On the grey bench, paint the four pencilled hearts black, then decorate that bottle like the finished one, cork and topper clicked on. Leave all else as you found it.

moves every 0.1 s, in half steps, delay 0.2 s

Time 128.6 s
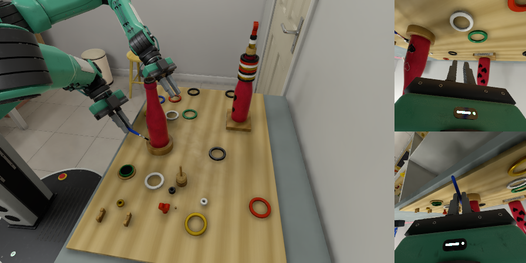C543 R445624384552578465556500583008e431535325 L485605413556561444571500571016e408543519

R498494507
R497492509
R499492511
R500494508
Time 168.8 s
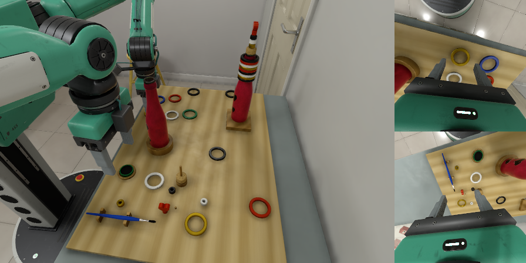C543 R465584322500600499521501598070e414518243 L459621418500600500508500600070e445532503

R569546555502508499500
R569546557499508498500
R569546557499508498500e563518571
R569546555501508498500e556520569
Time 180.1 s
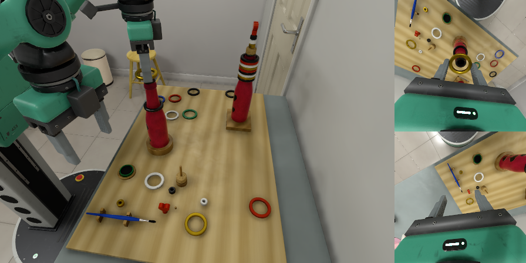C543 R452571316501600501538499593071e407517238 L472564373500600501477499597054e449500463

R482498480
hold
L499498502
hold
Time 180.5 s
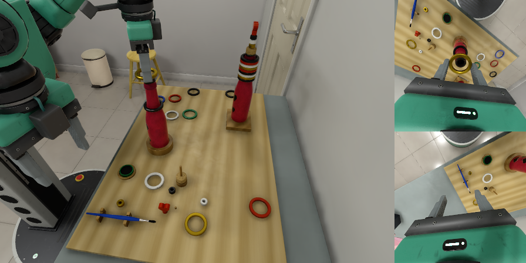C543 R446572308501600500538499593071e397523230 L472564373500600501477499597054e449500463

hold
hold
R497496505
R498496507
hold
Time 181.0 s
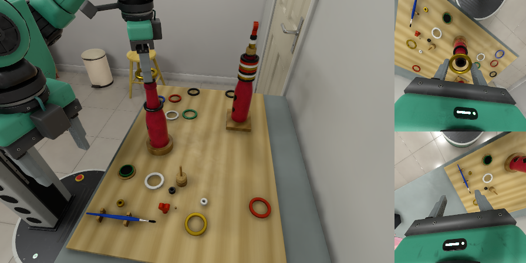C543 R446572308500600500538500593071e397523230 L472564373500600501477499597054e449500463

L497498503
hold
hold
L502506506
L507518508
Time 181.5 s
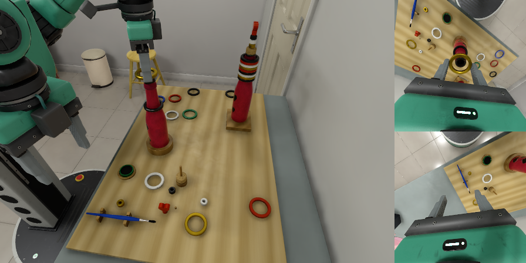C543 R446572309500600500538500593071e397522231 L472564373500600501477499597054e449500463

L505536509
L502548506
L499556502
L496560501
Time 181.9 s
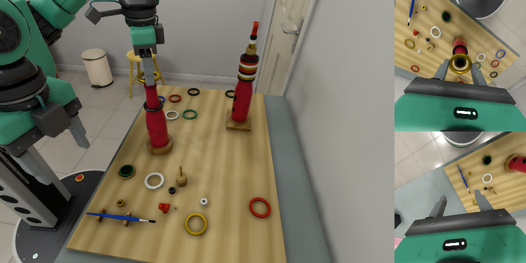C543 R446572309500600500538500593071e397522231 L473570374500600501477499597054e451503464

L496558501e513522496
R499502504 L497552503e511518495
R505514511 L499538502
R515528521 L499522502
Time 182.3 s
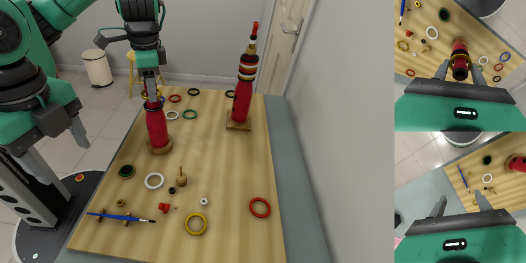C543 R446572309500600500538500593071e397523231 L473583374500600501477499597054e454508463

R524550532500502500500 L499510502
R533566542e557500531 L499502502498500501516
R539576547500502500500
R540578551
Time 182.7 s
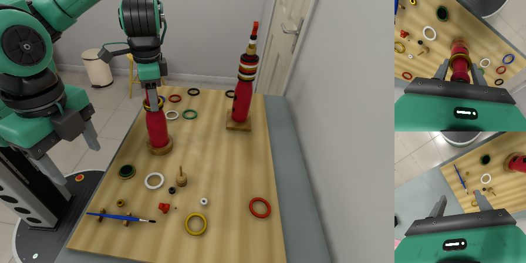C543 R451580314500600500539500592071e406523235 L473587374500600501477499597054e455509463

R540580551
R540582551500502500500e573520547 L496494501
R542582550e569520548 L499480502
R540578551499502498500 L499464504
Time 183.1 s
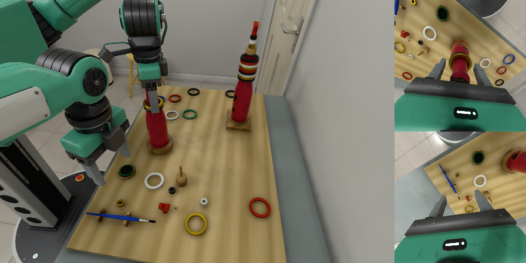C543 R460597324500600500539500592071e421526244 L473587374500600500477500597070e455509463

R537576547 L507464508
R536572544 L517476516
R529558535 L535494533
R521540527501502498500 L549514552
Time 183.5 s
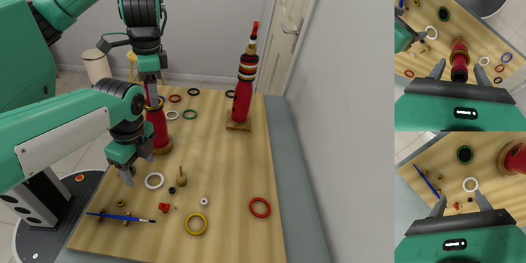C543 R468614334500600500540501591071e434533254 L474581375500600500477500597070e454508465

R511518516 L554530569e499526546
L553540580500498500500
R498498501 L549544586
L541548588
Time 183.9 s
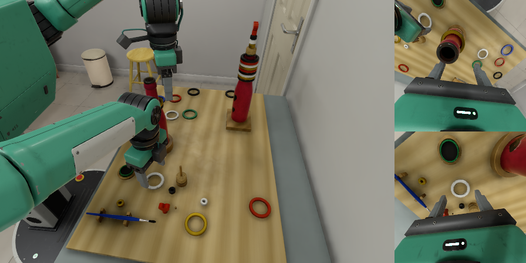C543 R472622338500600500541500591071e438536258 L485585387499600500477500597070e453513475

L536550592501498498500e488534558
L532550593e484530557
L526548593e481532556
L520548594e479536556
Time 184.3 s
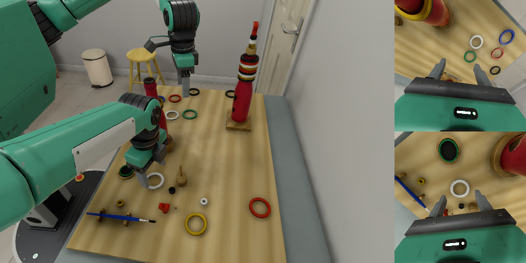C543 R472622338501600500541500591071e438536258 L494596406500600500475500597070e450520488

L516548595500498500500e475536557
L512548597e473534556
L508546598e472536552
L506546598e467532551
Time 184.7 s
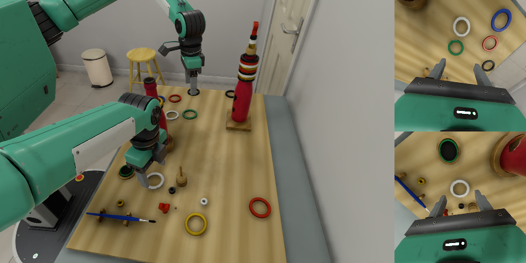C543 R472622338501600500541500591071e438536258 L499606427500600500475500597070e445527501

L501544596e466530548
L500540590502498499500
L498530571e474538537
L498522551e479538529
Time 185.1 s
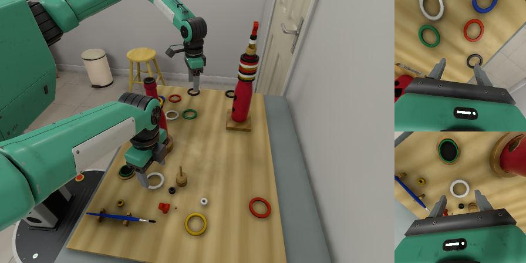C543 R472622338501600500541500591071e438536258 L500616448500600500474500597070e437534512

L497512526e490526516
R498498499 Le501508502
hold
hold
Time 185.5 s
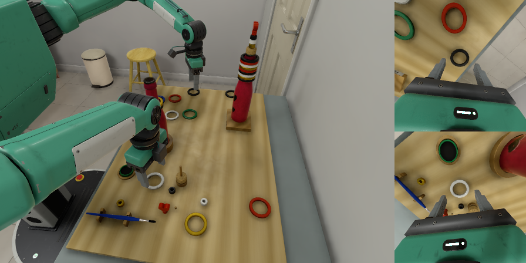C543 R472622339501600500541500591071e438536258 L500621457500600500474500597070e433539517

hold
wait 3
R499498496 L499496496
hold
hold
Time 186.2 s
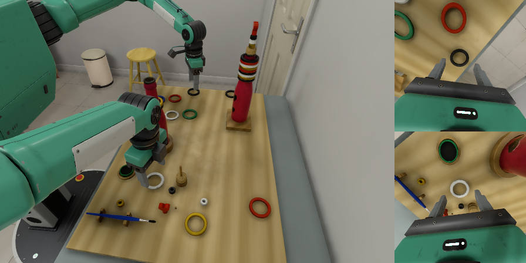C543 R472622338501600500541500591071e438536258 L500621457500600500474499596070e434539517

R498500499
hold
R498502499
R498512499
R498524499
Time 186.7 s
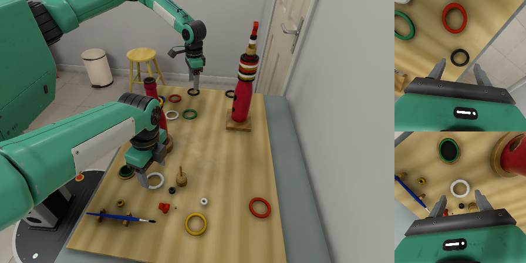C543 R472622338501600500541500591071e438536258 L500621456500600500474499596070e434539517

R496534499e509514508
R496536499
R498528501500500500500
R498516501
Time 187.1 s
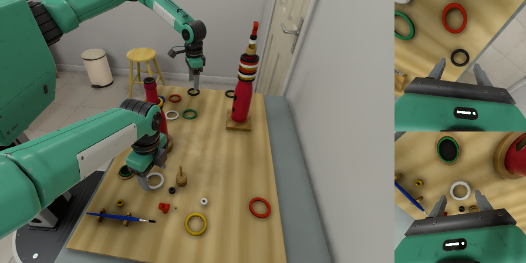C543 R472628338500600500541500591071e439539259 L500621456500600500474499596070e434539517

R498508499
hold
hold
R498498499500500500460
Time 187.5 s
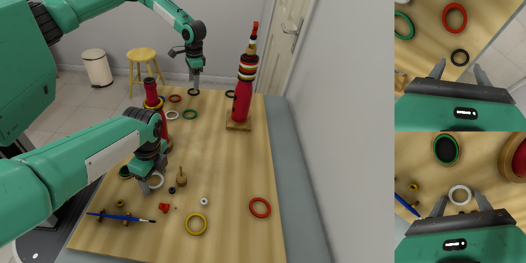C543 R472632338500600500541500591071e439540259 L500621456500600500474499596070e434539517

R498498499500500500460
R498498499500500500460
R498498499500500500490
R498498501500500500490
